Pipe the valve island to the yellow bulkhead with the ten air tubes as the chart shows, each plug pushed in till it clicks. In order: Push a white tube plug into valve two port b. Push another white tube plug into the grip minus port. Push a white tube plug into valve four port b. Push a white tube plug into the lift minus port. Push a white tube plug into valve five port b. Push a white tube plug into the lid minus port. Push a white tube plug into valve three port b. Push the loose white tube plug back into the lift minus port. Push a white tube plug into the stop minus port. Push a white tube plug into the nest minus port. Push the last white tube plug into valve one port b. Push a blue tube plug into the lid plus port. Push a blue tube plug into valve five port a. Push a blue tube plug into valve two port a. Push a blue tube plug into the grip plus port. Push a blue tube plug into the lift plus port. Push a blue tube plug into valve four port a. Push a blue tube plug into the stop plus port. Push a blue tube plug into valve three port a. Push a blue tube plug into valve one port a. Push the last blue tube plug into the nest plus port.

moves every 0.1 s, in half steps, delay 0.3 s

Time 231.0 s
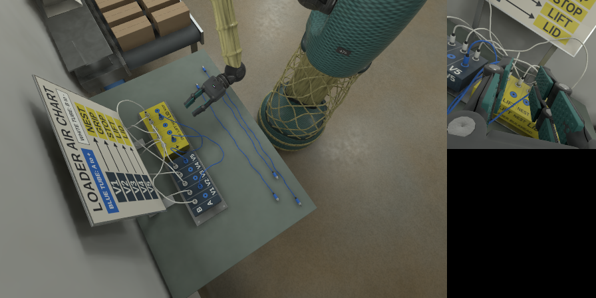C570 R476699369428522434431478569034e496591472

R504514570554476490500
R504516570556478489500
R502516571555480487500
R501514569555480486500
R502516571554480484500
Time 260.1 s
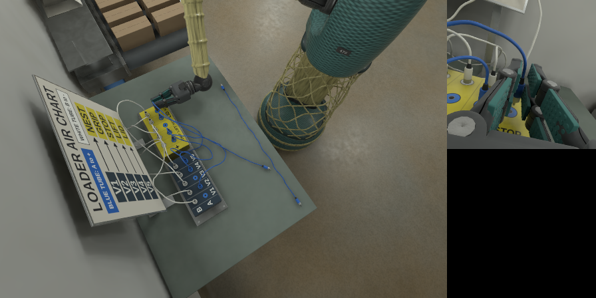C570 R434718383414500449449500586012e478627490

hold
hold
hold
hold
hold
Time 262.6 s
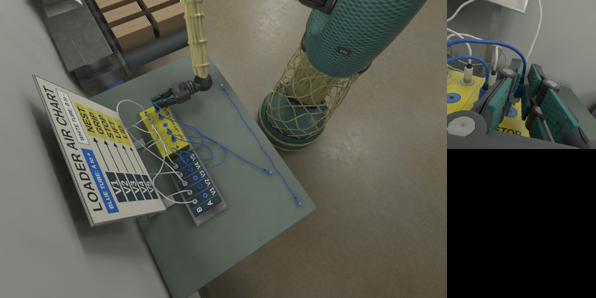C570 R434718383414500449449500586012e478627490

R502506499
R503514497
R501516497
R502512499
R503512501
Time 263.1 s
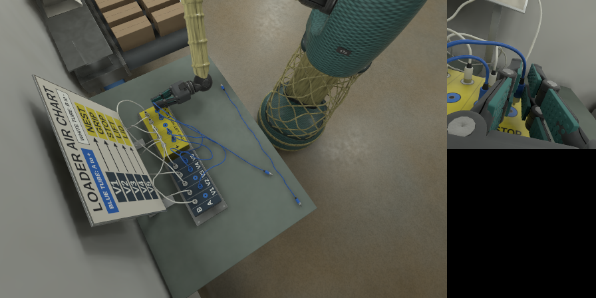C570 R434719383414500449449500586012e478627490

R502514499
R502522499
R502526499
R500526500
R500514500
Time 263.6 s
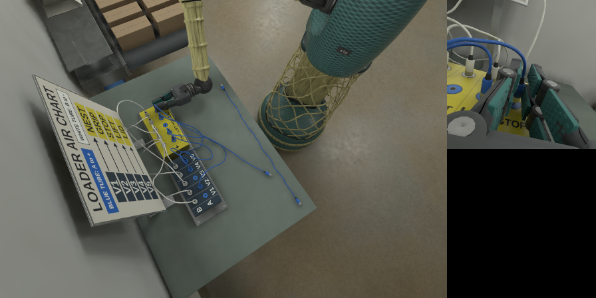C570 R434722383414500449449500586012e477629487

R500506500
R500496500
hold
R503498501
hold
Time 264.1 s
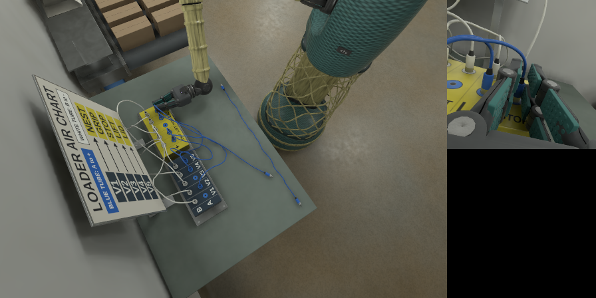C570 R434724383414499449449500586012e477631486

R504500498
hold
hold
hold
hold
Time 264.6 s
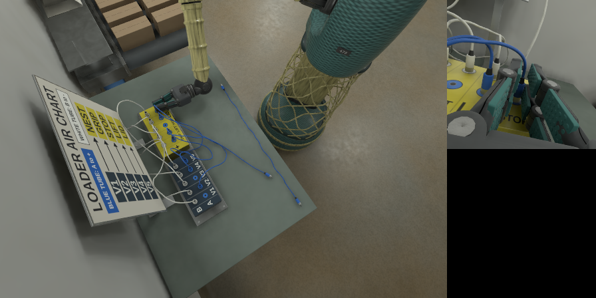C570 R434724383414500449449500586012e477630487

hold
hold
R503500501500500500510
R503500501500500500509
hold
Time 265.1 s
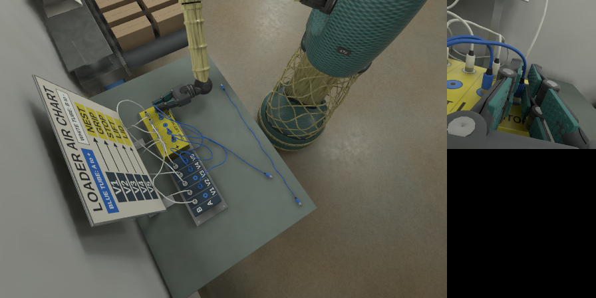C570 R434724383414500449449500586012e477630487

hold
R505496502
R514492507e502492506
R528484514e504486514
R546472526e504484531
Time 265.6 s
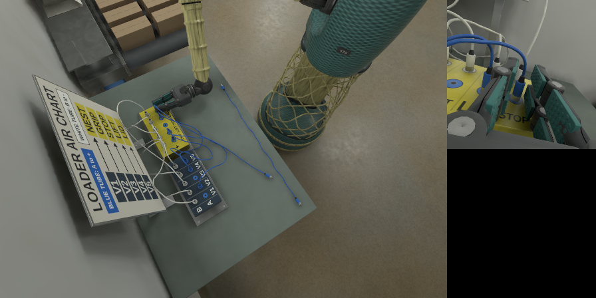C570 R434724383414500449449500586021e477630487

R554452531500500500513e507476552
R550432531e511470563
R548420525499500498500e510490591
R559418506500504489500e509496583
R574420484501508478500e513472531
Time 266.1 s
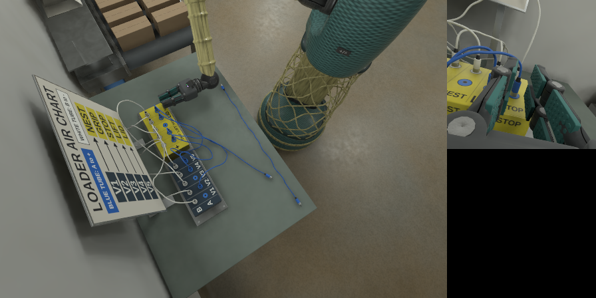C570 R443718388414500449449500586021e478626494

R588446452501510467500e512452467
R602478427503512460500e511448413
R607502414505514455500e513452386
R606512412504514453500e516458385
R602516418503516451500e521464389
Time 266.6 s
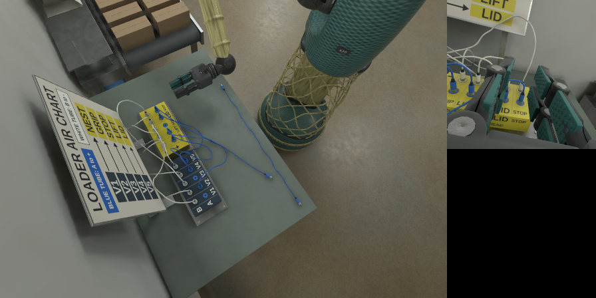C570 R461698387413515453453507588034e481619505

R597518420503516451500
R596518418503518451500
R601516414505520450500
R604514413503522451500
R601514416502524454500
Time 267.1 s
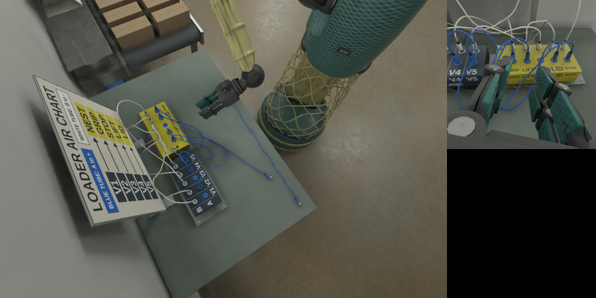C570 R489701364422553466473521594034e487608474

R599514417504524453500e534504405
R598514418505526455500e537502408
R599514417504526457500
R601514416502526458500
R597518416502526458500
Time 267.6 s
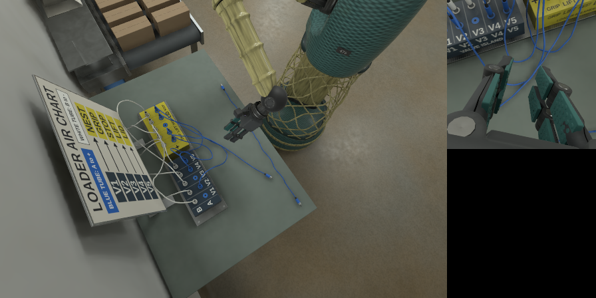C570 R517706341448584483505522597034e495606445

R595522416503526460500
R581540429503524466500
R562558446504520472500
R534568468502514480500
R511566489500510485500
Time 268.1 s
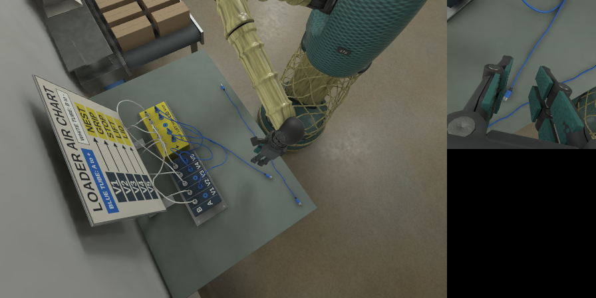C570 R545711318482598496536510593034e505614421

R497550499499506492500
R494530502498502496500
R498514501
hold
hold
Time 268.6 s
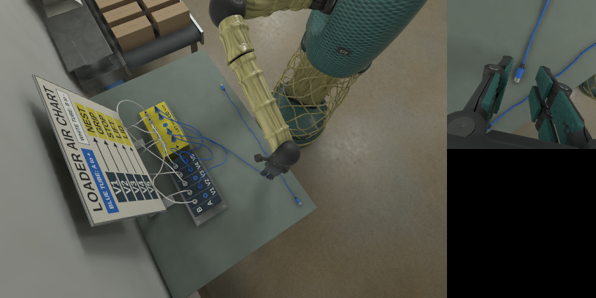C570 R554727311499600501548500588034e507627411

R498508501500502500490e496514500
R500520500500504500500e497518497
R503536501500506500500
R503544501500508500500
R503540501500506500500
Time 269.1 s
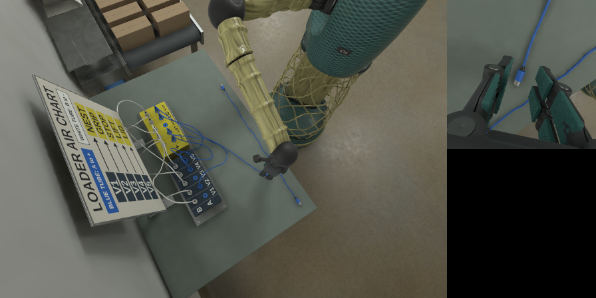C570 R554729311500600500549500587034e506629412

R500530500500504500500
R501522502
R501516502
R500508500
hold
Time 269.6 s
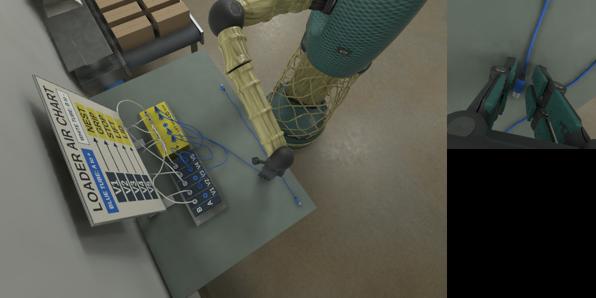C570 R554739311500600501554500584024e506634409

hold
R502498499500500500476
hold
R500500500
hold
